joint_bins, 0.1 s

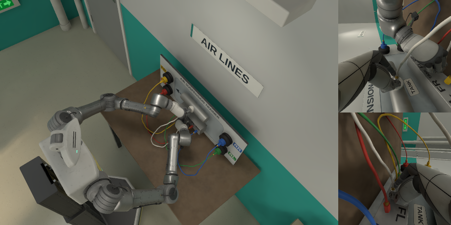R joints 40 23 -44 85 52 -36 -74, 761 -8 864, 79 15 -60, -19 98 0, 0, tips 17 39 132, 17 62 137, 7 49 68, -11 46 60. L joints 49 26 -45 98 34 -49 -45, 764 -10 1019, 82 -3 -58, 4 100 0, 2, tips 16 -36 134, 18 -59 136, 7 -48 68, -11 -47 60. Torso joints 761. Base. Camera 131 -603 2493, 31 39 -87, 80 -61 1

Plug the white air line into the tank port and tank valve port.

128 128 128 129 127 128 128 0 128 128 128 128 128 128 128 128 128 128 128 128 127 128 128 131 126 126 130 0 128 128 128 128 128 128 128 128 128 128 128 128 128 128 128 128
